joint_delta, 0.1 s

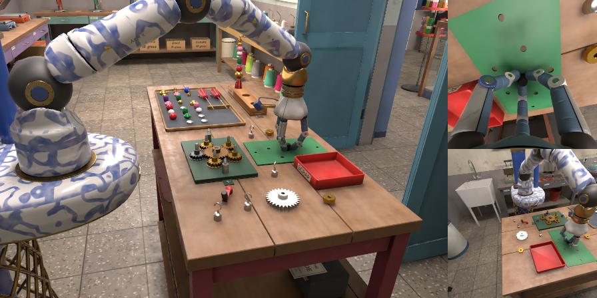R joints -7 56 5 65 -5 58 -29, 646 100 870, 0 1 -100, 76 65 0, 15, tips 0 -14 147, 12 8 147, -16 10 147. Torso joints 544. Base. Camera 219 -740 1300, 25 87 -44, 96 -27 2

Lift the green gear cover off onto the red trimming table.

R500499501499500503499505t500495499i502502499m497502499
